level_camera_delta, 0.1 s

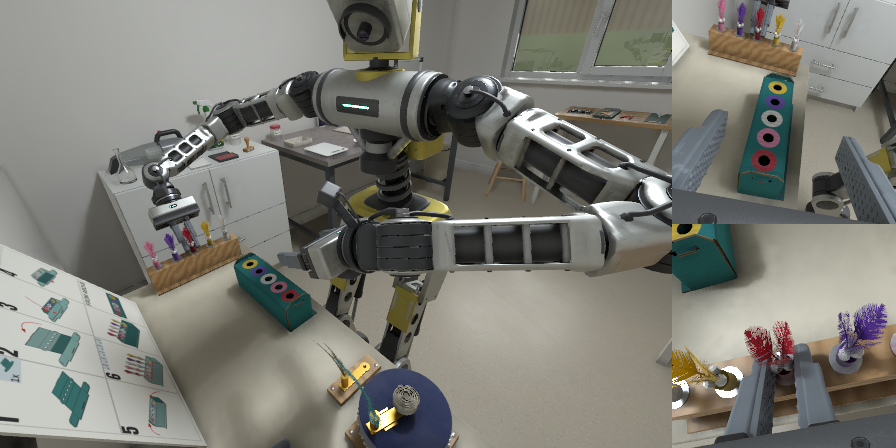R -396 434 668, 45 74 -50, -74 0 -67, 15. L -63 293 432, -64 42 65, 71 0 70, 80. Base. Camera 1294, -2 50 86, 100 4 0

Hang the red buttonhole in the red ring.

R500462499500500500497 L500500500
